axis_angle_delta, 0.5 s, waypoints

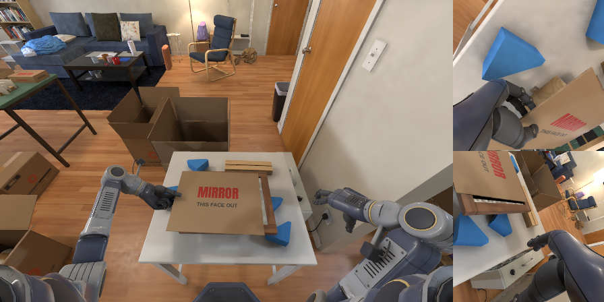R 339 -330 193, 13 -18 -98, 83 56 1, 96, tips 15 -9 124, 23 102 126, 6 103 126, -10 40 66, -21 39 60. L 447 187 104, -12 -99 -2, 0 -2 100, 19, tips 13 -30 124, 25 -64 125, 3 -65 125, -10 -42 59, -22 -40 54. Base. Head 0 46. Camera 113 0 707, 70 0 -72, 0 -100 0

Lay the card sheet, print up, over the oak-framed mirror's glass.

right position: -0.4 1.8 -1.3; rotation: -0.10 -0.11 0.99 26.8; thumb: 0.0 0.0 0.0; index: 0.0 0.0 0.0; middle: 0.0 0.0 0.0; ring: 0.0 0.0 -0.1; little: 0.0 0.0 0.0
left position: 0.1 2.8 0.1; rotation: 1.00 -0.07 0.01 4.5; gripper: 2.9; thumb: 0.0 0.5 0.1; index: -0.1 -0.5 0.0; middle: 0.2 -0.5 0.0; ring: 0.0 0.2 0.7; little: 0.1 0.1 0.5
base: 0.0 0.0 0.0
